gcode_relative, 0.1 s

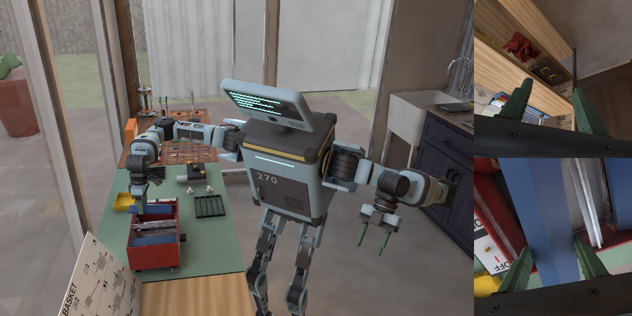R 444 -459 971, 1 0 -100, 85 53 0, 55. L 356 432 1088, 49 -9 -87, 19 98 0, 54. Base. Camera 1324 561 1840, -76 -48 -45, -53 85 0

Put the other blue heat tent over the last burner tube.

T1 G91 G1 X-3.2 Y0.4 Z-0.2 A0.1 B0.3 C1.9 S45.7
